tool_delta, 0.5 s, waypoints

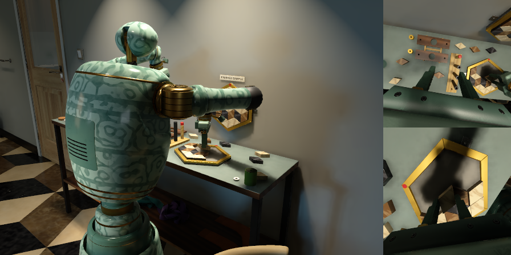R 63 482 1316, 1 100 -1, -16 -1 -99, 37. L -148 259 1537, 23 95 23, 72 0 -70, 56. Base. Camera 1305, 0 29 96, 100 0 0

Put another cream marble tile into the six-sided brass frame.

R492496502501500501490 L507469473501507501500 B500500500
